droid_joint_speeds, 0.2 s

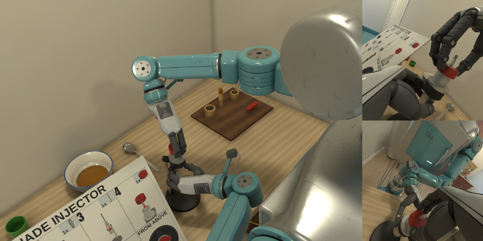R joints 90 -6 -89 30 120 -106 -115, 480 -16 233, -1 -1 -100, -90 43 0, 35, tips 15 21 124, 24 71 126, 6 71 125. L joints 29 1 -74 89 129 96 -16, 475 -13 143, 89 -31 -33, -33 -94 -1, 25, tips 15 -25 124, 24 -65 126, 6 -65 125. Torso joints 402. Base. Camera -16 375 857, 58 -49 -65, -71 -70 -10

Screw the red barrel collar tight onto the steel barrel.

[0.00, 0.02, 0.01, 0.02, 0.00, 0.02, 0.04, 0.79, 0.000, -0.003, -0.004, 0.001, 0.011, -0.004, 0.000, 0.011, -0.004, 0.00, 0.00, 0.00, 0.00, 0.00, 0.00, 0.00, 0.90, 0.000, 0.000, 0.000, 0.000, 0.000, 0.000, 0.000, 0.000, 0.000, 0.000, 0.000, 0.000, 0.00]
